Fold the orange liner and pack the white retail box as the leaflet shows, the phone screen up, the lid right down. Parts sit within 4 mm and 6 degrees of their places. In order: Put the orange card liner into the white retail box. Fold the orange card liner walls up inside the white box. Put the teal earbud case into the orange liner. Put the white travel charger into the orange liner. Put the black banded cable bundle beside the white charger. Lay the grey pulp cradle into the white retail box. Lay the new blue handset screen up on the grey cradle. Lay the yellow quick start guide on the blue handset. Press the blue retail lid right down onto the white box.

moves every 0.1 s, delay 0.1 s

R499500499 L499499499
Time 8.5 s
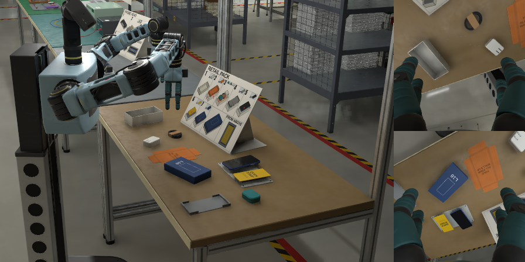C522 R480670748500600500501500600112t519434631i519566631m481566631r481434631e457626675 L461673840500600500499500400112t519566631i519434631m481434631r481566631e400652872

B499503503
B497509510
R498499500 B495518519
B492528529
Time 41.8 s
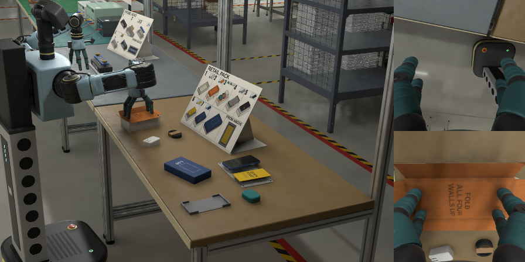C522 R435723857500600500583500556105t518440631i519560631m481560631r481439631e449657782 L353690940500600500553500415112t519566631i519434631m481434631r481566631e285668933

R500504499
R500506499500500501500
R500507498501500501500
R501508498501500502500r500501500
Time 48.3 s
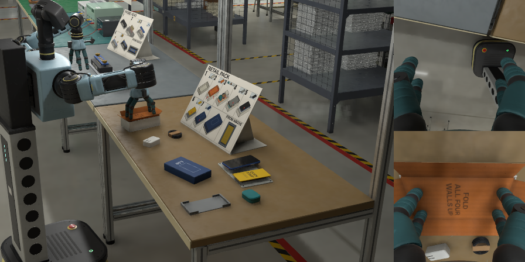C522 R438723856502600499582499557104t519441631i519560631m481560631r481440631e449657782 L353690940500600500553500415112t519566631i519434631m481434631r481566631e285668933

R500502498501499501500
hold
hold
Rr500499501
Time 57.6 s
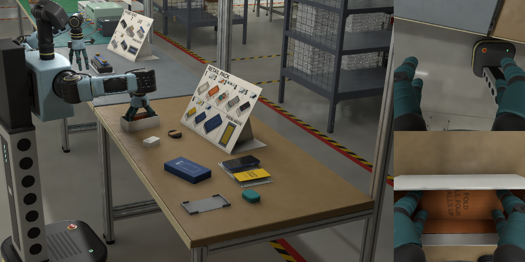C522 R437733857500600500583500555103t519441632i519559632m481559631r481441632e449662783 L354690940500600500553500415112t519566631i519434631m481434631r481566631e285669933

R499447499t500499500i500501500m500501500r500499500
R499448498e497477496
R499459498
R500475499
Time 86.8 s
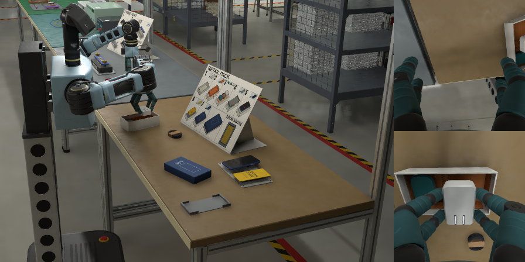C522 R441720859500600500583500555039t519472631i519528631m481528630r481472631e449660782 L424690907500600500522500402112t519566631i519434631m481434631r481566631e358668923

R498533500e499514503
R499530499
R499523499500500500500
R499514498
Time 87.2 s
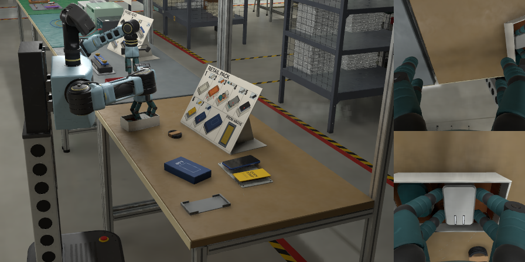C522 R441731859500600501583500556039t519472631i519528631m481528630r481472631e449665783 L424690907500600500522500402112t519566631i519434631m481434631r481566631e358668923

R499507499
hold
hold
hold
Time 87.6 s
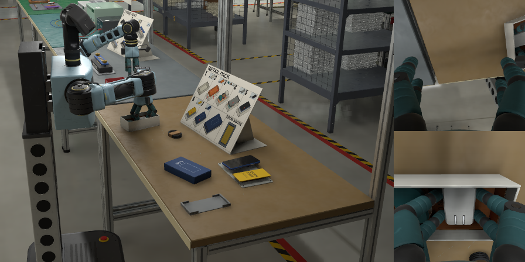C522 R441733859500600500583500556040t519472631i519528631m481528631r481472631e449666783 L424690907500600500522500402112t519566631i519434631m481434631r481566631e358668923

hold
Rt500505499i500491498m500492498r500509498
Rt500502500i500497500m500497500r500503500
Rt500499500i500501500m500501500r500499500
Rt500497500i500503500m500503500r500497500
Rt500496500i500504500m500504500r500496500
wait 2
Rt500499500
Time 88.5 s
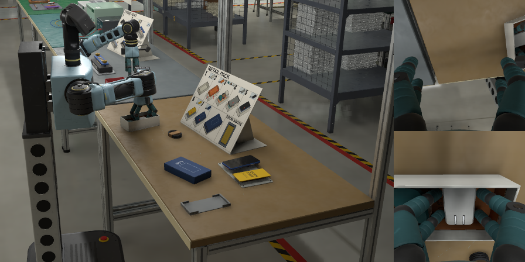C522 R441733859500600500583500556048t519468631i519532631m481532631r481468631e449666783 L424690907500600500522500402112t519566631i519434631m481434631r481566631e358668923

Rr500499500
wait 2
R499498498503500496500
R498496497506500491500
R497494496510500485500
R496493496512501482500
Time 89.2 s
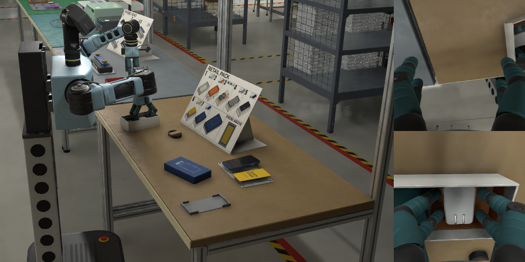C522 R441732859505600504583494556049t519467631i519533631m481532631r481467631e449665783 L424690907500600500522500402112t519566631i519434631m481434631r481566631e358668923

R496493497512500483500
R498494498510500485500i500499500
R500496500508500488500t500504499i500494499m500494499r500506499
R503498502506500490500t500505500i500495500m500496500r500505500e498491500
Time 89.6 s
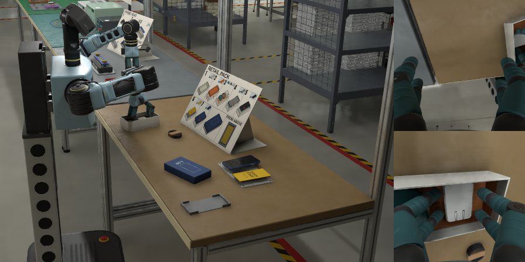C522 R441730859523596516580472553049t519468631i519532631m481532631r481467631e451660779 L424690907500600500522500402112t519566631i519434631m481434631r481566631e358668923

R505499503506500492500t500502500i500499500m500499500r500501500
R507499504505500493500t500503500i500495500m500495500r500505500
R507499504505500493500t500506499i500489498m500489498r500510498
R507499504504500494500t500504500i500496500m500496500r500504500
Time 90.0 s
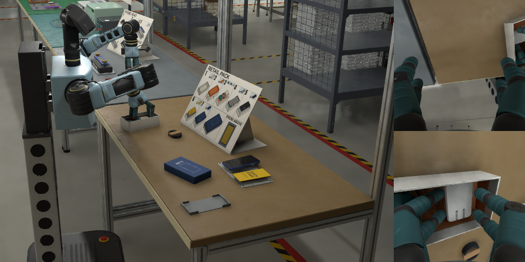C522 R443730860532592521577462551039t519472631i519527631m481527630r481472631e451657779 L424690907500600500522500402112t519566631i519434631m481434631r481566631e358668923

R508499504503500495500t500503500i500496500m500497500r500503500
R508499505t500498501i500502501m500502501r500498501
R506500503t500502500i500497500m500496500r500504500
Rt500506499i500492498m500491498r500509498
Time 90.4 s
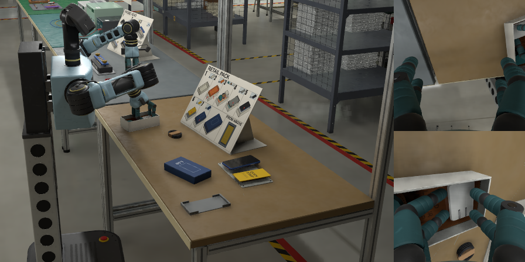C522 R445730862536590524575457550031t519475631i519522631m481523630r481476631e450657780 L424690907500600500522500402112t519566631i519434631m481434631r481566631e358668923

Rr500510498
R501499499i500494499m500495499r500506499
Rt500495501i500508502m500508502r500493502
Rr500490502
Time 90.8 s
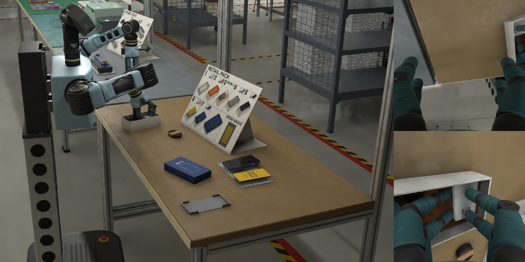C522 R446730862536590524575456550021t519480630i519516630m481517629r481482630e450657780 L424690907500600500522500402112t519566631i519434631m481434631r481566631e358668923

Rr500490501
Rr500497500
hold
Rr500502500
hold
R499499500
hold
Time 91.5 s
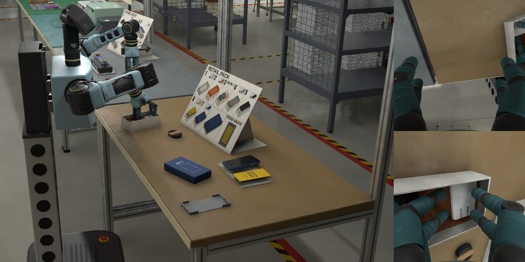C522 R446730862536590524575456550033t519475631i519524631m481524631r481475631e450657780 L424690907500600500522500402112t519566631i519434631m481434631r481566631e358668923

hold
hold
R498489498496500506500t500498500i500503500m500503500r500498500
R498477497493500511500
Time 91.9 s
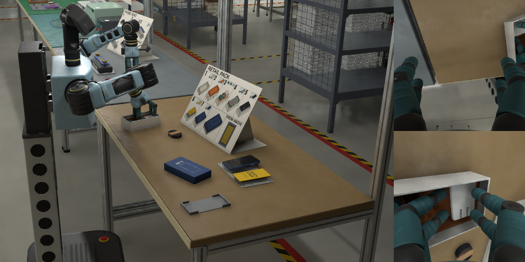C522 R446730863536590524575457550034t519475631i519525631m481524631r481475631e450657780 L424690907500600500522500402112t519566631i519434631m481434631r481566631e358668923

R499463495493500512500r500498500
R502457493495500508500t500497500i500504500m500504500r500496500
R511464485496499506500t500497500i500503500m500503500
R521476475495498506500t500495500i500505500m500505500r500494500
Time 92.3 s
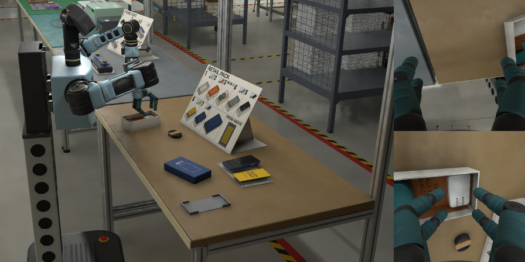C522 R446720861526595518579468552040t519472631i519528631m481528631r481472631e451655779 L424690907500600500522500402112t519566631i519434631m481434631r481566631e358668923

R531488466494498508500r500496500e516496471
R537496461494498509500t500495500i500505500m500506500r500494500
R539500459494498509500t500496500m500504500r500496500
R539501458493497509500t500495500i500506500m500505500r500494500
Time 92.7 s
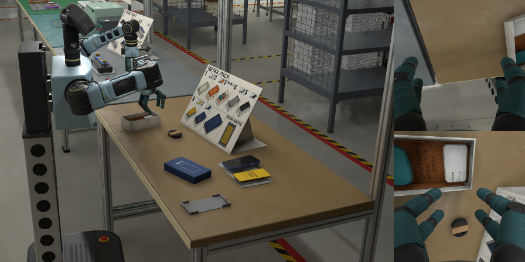C522 R457716850517598512580479556052t519466631i519534631m481534631r481466631e457654767 L424690907500600500522500402112t519566631i519434631m481434631r481566631e358668923

R539502457493497508500t500496500m500504500r500496500
R540502458493497508500t500495500i500506500m500506500r500495500
R538504459493498508500r500496500
R535508462493498509500t500496500i500504500m500504500r500496500
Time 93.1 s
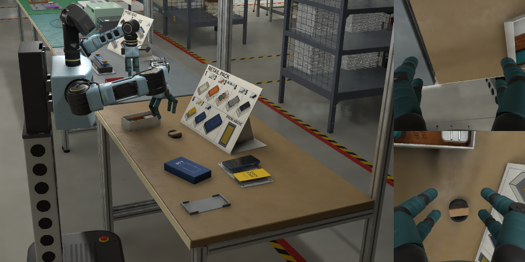C522 R467716838509599507579489560062t519461631i519539631m481539631r481462631e460656759 L424690907500600500522500402112t519566631i519434631m481434631r481566631e357668923

R530516468494498507500
R523524474496498505500e504512489
R515531482
R509532489499500501500
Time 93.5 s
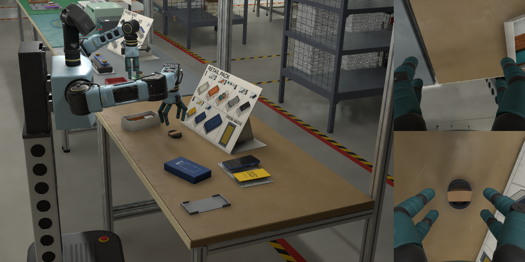C522 R477723828500600501579499562067t519458631i519541631m481541631r481459631e462661753 L424690907500600500522500402112t519566631i519434631m481434631r481566631e357668923

R504524494
R501514497
hold
hold
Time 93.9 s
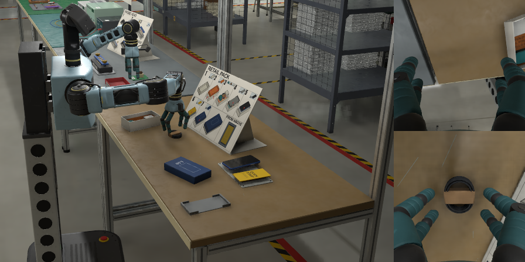C522 R478729827500600500579500562067t519458631i519542631m481541631r481459631e463663752 L424690907500600500522500402112t519566631i519434631m481434631r481566631e358668923

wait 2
R499501499
R499503499
R499505499
R500507499
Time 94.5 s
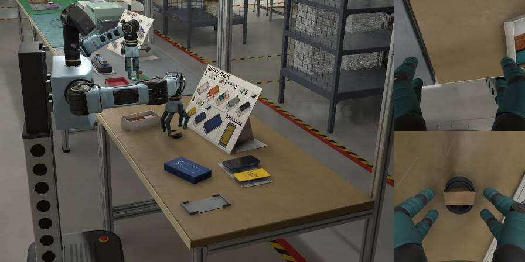C522 R478729827500600500579500562067t519458631i519542631m481541631r481459631e463664752 L424690907500600500522500402112t519566631i519434631m481434631r481566631e358668923

R500507499
R500507499
R499507499
R499508499
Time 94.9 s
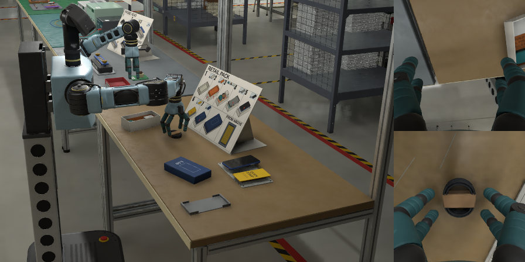C522 R478732827500600500579500562067t519458631i519542631m481541631r481459631e463665752 L424690907500600500522500402112t519566631i519434631m481434631r481566631e358668923

R499507499
hold
hold
hold
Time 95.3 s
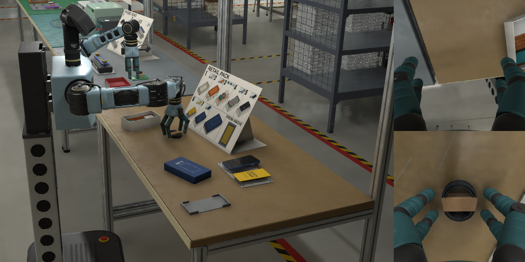C522 R478734827500600500579500562067t519458631i519542631m481541631r481459631e463666753 L424690907500600500522500402112t519566631i519434631m481434631r481566631e358668923

hold
Rt500505500i500496500m500495500r500505500
Rt500512500i500489500m500488500r500512500
Rt500512500i500489500m500488500r500512500
Rt500501500i500498500m500498500r500502500
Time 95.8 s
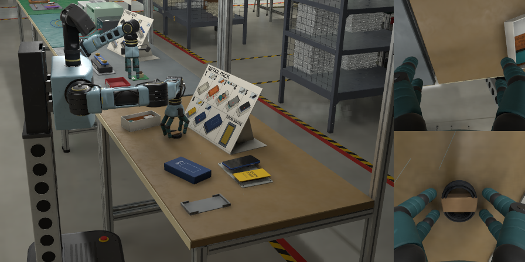C522 R478734827500600500579500562054t519466631i519536632m481535631r481465631e463666753 L424690907500600500522500402112t519566631i519434631m481434631r481566631e358668923

Rt500504500i500493499m500493499r500507499
Rt500506499i500490498m500489498r500510498
Rt500507499
Rt500507499i500491498m500489498r500511498
hold
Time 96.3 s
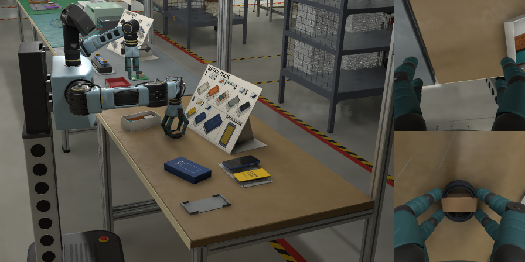C522 R478734827500600500579500562045t519470631i519531631m481531631r481469631e463666753 L424690907500600500522500402112t519566631i519434631m481434631r481566631e358668923

hold
R499484499
R497468501
R489453507e497477505
R478449515e495475514
R461457527499501500500e491477524
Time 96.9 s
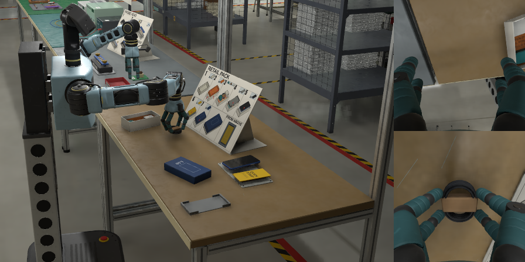C522 R477727828500600501579499562045t519470631i519531631m481531631r481469631e463663752 L424690907500600500522500402112t519566631i519434631m481434631r481566631e358668923

R447470537499503500500e488484535
R437484545e484491544
R432492549500504500500e480495549
R431497549e476498552
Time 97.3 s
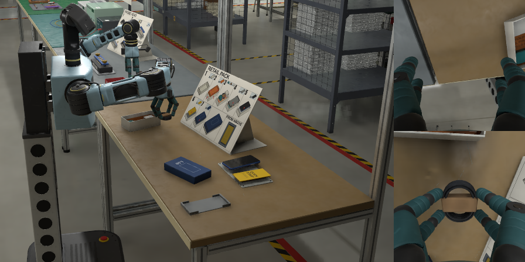C522 R464716838501600500580500560045t519470631i519531631m481531631r481469631e459657762 L424690907500600500522500402112t519566631i519434631m481434631r481566631e357668923

R434500547501504500500e473500550
R446507537
R461513527
R477513515501501501500
